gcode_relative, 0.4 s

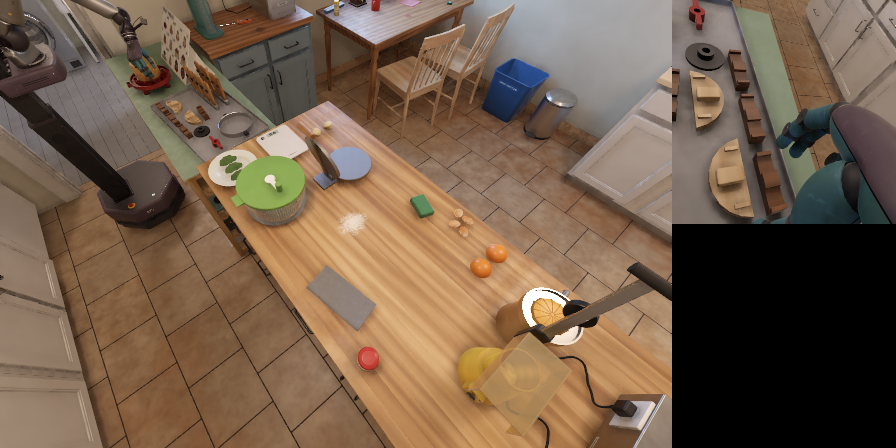R 499 -280 1056, 18 -12 -98, -53 -85 0, 64, tips 15 7 124, 24 87 125, 6 87 125, -10 40 66, -22 39 59. Base. Camera 374 -2006 1852, 31 42 -85, 79 -62 -2

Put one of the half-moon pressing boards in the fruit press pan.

G91 G1 X17.7 Y-100.3 Z-54.5 A2.1 B3.7 C17.1 S64.4
